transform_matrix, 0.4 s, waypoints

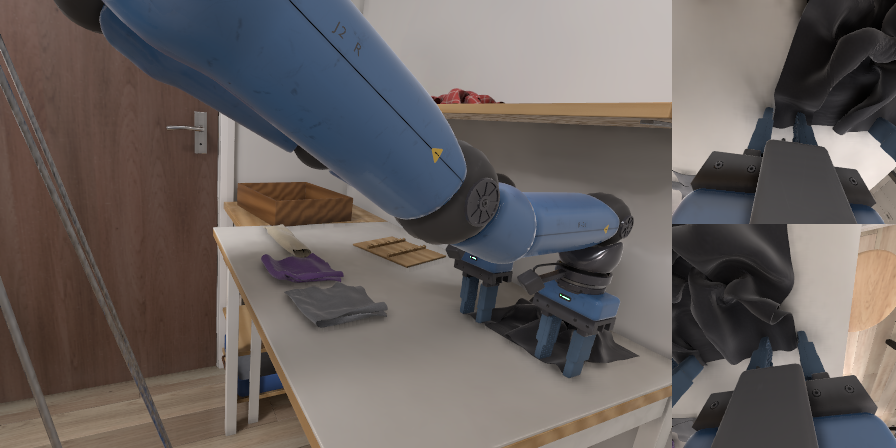R 694 -136 13, 0 2 -100, 0 -100 -2, 38. L 683 27 13, 0 -4 -100, 0 -100 4, 31. Base. Camera 134 -460 336, 43 87 -25, 90 -42 8
right matrix: 1.000 0.003 0.005 0.694 0.003 -1.000 0.022 -0.136 0.005 -0.022 -1.000 0.013; gripper: 0.038
left matrix: 1.000 -0.001 0.002 0.683 -0.001 -0.999 -0.042 0.027 0.002 0.042 -0.999 0.013; gripper: 0.031
base: 0.000 0.000 0.000

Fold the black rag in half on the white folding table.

right matrix: 1.000 0.001 0.003 0.694 0.001 -1.000 0.020 -0.137 0.003 -0.020 -1.000 0.008; gripper: 0.030
left matrix: 1.000 -0.001 -0.001 0.683 -0.001 -0.999 -0.053 0.025 -0.001 0.053 -0.999 0.008; gripper: 0.025
